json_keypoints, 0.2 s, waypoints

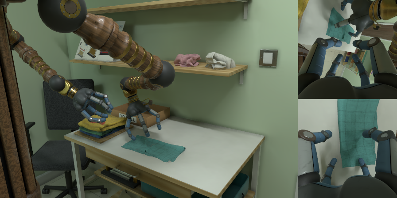R 640 -65 58, 0 -42 -91, -70 64 -30, 129, tips 0 -74 179, 74 0 179, 0 75 180, -74 0 179. L 474 56 197, 47 -67 -57, 81 7 58, 54, tips 0 37 179, 37 0 179, 0 -37 179, -37 0 179. Base. Camera -358 -874 617, 76 59 -28, 61 -79 -4
{"right": {"points": [639.8, -14.7, 166.9, 692.2, -113.6, 80.5, 587.0, -17.2, 35.8], "thumb": [0.0, -74.3, 178.9], "index": [73.9, -0.3, 179.3], "middle": [0.1, 74.8, 179.5], "ring": [-73.9, 0.4, 179.3]}, "left": {"points": [417.5, 136.7, 265.9, 503.8, 58.7, 218.4, 443.3, 53.3, 175.6], "thumb": [0.0, 36.9, 179.2], "index": [37.0, -0.1, 178.9], "middle": [-0.2, -37.0, 178.9], "ring": [-37.0, 0.0, 179.1]}, "base": [0.0, 0.0, 0.000]}

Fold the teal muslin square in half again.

{"right": {"points": [632.9, -15.0, 166.1, 685.5, -114.0, 79.7, 579.9, -17.3, 34.9], "thumb": [0.0, -74.1, 178.9], "index": [74.3, -0.3, 179.3], "middle": [0.0, 75.2, 179.5], "ring": [-74.3, 0.4, 179.3]}, "left": {"points": [417.5, 136.7, 265.9, 503.9, 58.8, 218.5, 443.2, 53.3, 175.5], "thumb": [0.0, 36.5, 179.3], "index": [36.5, -0.1, 178.9], "middle": [-0.2, -37.6, 178.8], "ring": [-36.4, 0.0, 179.0]}, "base": [0.0, 0.3, 0.000]}
